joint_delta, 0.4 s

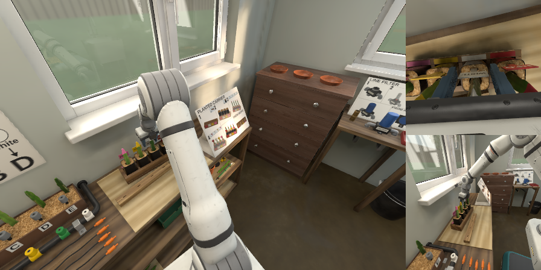R joints 7 34 96 7 33 -17, 687 -57 146, 30 3 -95, 9 -100 0, 54. Torso joints 408. Camera -7 100 730, 63 -45 -64, -59 -81 0

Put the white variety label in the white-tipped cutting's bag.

R500466509489527509513
